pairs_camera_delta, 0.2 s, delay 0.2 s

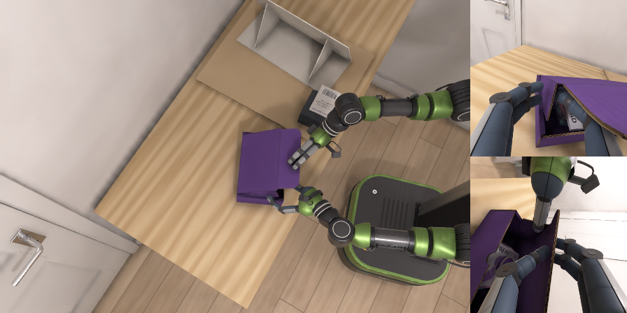R 182 22 1230, -72 69 -2, -8 -12 -99, 0, tips 0 -6 143, 12 13 147, -12 5 144. L 123 119 1246, -90 -16 41, 26 -94 21, 17, tips 0 18 146, 12 -16 146, -12 -16 146. Base. Camera 2144, 0 -33 -94

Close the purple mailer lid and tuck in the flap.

R: position x=+0 y=+0 z=+0 rotation rx=+0.6 ry=-0.3 rz=+0.0 thumb thumb_x=+0 thumb_y=+21 thumb_z=-12 index index_x=+0 index_y=-29 index_z=-15 middle middle_x=+0 middle_y=-11 middle_z=-5 | L: position x=+27 y=+36 z=-20 rotation rx=+0.5 ry=+3.3 rz=+1.5 grip=+1 thumb thumb_x=+0 thumb_y=+0 thumb_z=+0 index index_x=+0 index_y=-1 index_z=+0 middle middle_x=+0 middle_y=+0 middle_z=+0 | base forward=+0 left=+0 turn_left=+0.0
